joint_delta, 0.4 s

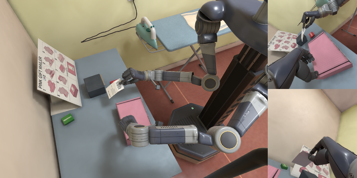R joints -71 43 116 94 92 -49 -126, 579 -211 168, 95 -4 -32, 31 -8 95, 0, tips 15 39 124, 17 51 125, 6 44 68, -10 42 60, -22 41 54. L joints 14 77 -70 37 101 -76 -75, 630 54 130, 6 -2 -100, 1 100 -2, 40, tips 15 -20 124, 21 -74 125, 4 -75 125, -13 -75 122, -27 -77 109. Torso joints 580. Base. Camera 724 384 954, -20 -55 -81, -92 38 -3

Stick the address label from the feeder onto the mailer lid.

R388649588490589464285500t501504499i501495499m500500501r500500500l500500500 L500500500500500500500501t500500500i500500500m500500500r500500500l500500500 B500500500
